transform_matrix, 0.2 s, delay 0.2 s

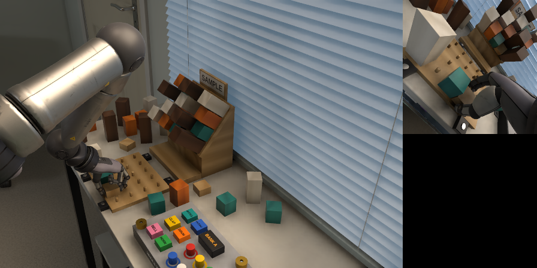R 321 56 747, 1 -1 -100, 100 -2 1, 33, tips 14 14 105, 20 60 105, 5 60 105, -9 36 47. Base. Camera 73 -740 1390, 47 71 -51, 83 -55 0
matrix: 0.023 1.000 0.006 0.321 1.000 -0.023 -0.006 0.056 -0.006 0.007 -1.000 0.747; gripper: 0.033; thumb: 0.014 0.014 0.105; index: 0.020 0.060 0.105; middle: 0.005 0.060 0.105; ring: -0.009 0.036 0.047
base: 0.000 0.000 0.000

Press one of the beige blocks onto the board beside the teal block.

matrix: 0.023 1.000 0.004 0.323 1.000 -0.023 -0.006 0.053 -0.006 0.004 -1.000 0.782; gripper: 0.047; thumb: 0.013 0.009 0.105; index: 0.020 0.067 0.105; middle: 0.005 0.068 0.105; ring: -0.009 0.034 0.052
